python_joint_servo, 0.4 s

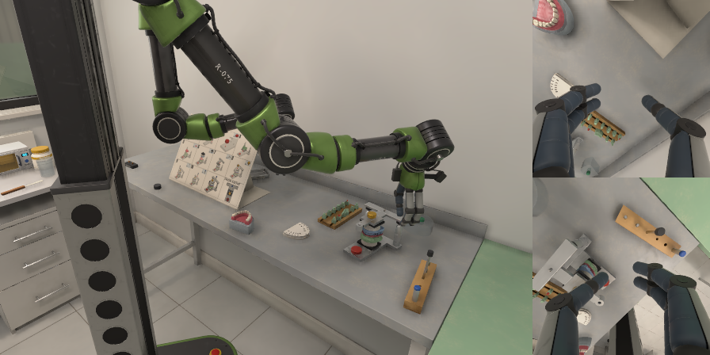R joints 3 30 64 37 -87 100, 658 -189 167, -1 -5 -100, -21 -98 5, 33, tips 0 -26 145, 12 24 146, -12 24 147. L joints -11 -6 110 -40 -95 -105, 440 223 162, 0 0 -100, 34 94 0, 56, tips 0 37 146, 12 -36 146, -12 -36 147. Torso joints 826. Base. Camera 111 -877 639, 22 88 -41, 97 -24 0
right.servo_j([0.047, 0.518, 1.118, 0.638, -1.520, 1.738])
right.gripper.move(0.033)
right.move_thumb(0.000, -0.026, 0.145)
right.move_index(0.012, 0.024, 0.146)
right.move_middle(-0.012, 0.024, 0.147)
left.servo_j([-0.191, -0.109, 1.919, -0.694, -1.652, -1.841])
left.gripper.move(0.056)
left.move_thumb(0.000, 0.037, 0.146)
left.move_index(0.012, -0.036, 0.146)
left.move_middle(-0.012, -0.036, 0.147)
torso.move(0.826)
base.move(0.000, 0.000, 0.000)

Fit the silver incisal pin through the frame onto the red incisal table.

right.servo_j([0.149, 0.512, 1.125, 0.549, -1.273, 2.102])
right.move_thumb(0.000, -0.026, 0.146)
right.move_index(0.012, 0.025, 0.146)
right.move_middle(-0.012, 0.023, 0.147)
left.move_index(0.012, -0.037, 0.146)
left.move_middle(-0.012, -0.037, 0.147)
